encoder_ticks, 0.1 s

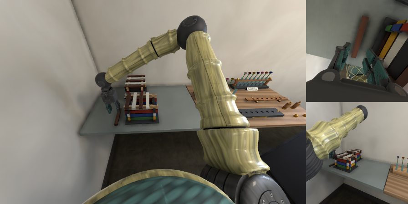R joints 123 22 51 105 116 61 -92, 705 -17 109, 0 0 -100, -39 -92 0, 46. Torso joints 547. Base. Head -26 41. Camera 126 -37 624, 68 -33 -66, -44 -90 0
3442,2300,2630,3241,3371,2742,1002,46,547,0,0,2048,1750,2515

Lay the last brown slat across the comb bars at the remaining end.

3423,2290,2608,3245,3348,2705,1014,46,547,0,0,2048,1750,2515
